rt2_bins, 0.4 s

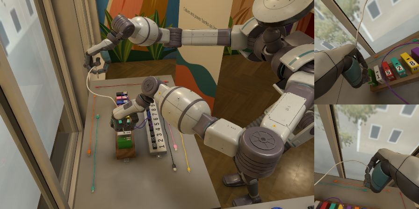R 943 -75 295, 12 36 -93, 98 -16 6, 0, tips 23 46 134, 28 67 137, 9 56 78. L 843 166 139, 11 6 -99, -98 -13 -12, 0, tips 22 -47 133, 27 -67 137, 9 -56 79. Base. Camera 811 942 880, -12 -78 -61, -99 15 0

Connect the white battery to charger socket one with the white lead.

0 128 128 128 128 128 128 255 128 128 128 128 128 128 128 128 128 127 111 119 128 128 128 255 128 128 128 128 128 128 128 128 128 128 128 128
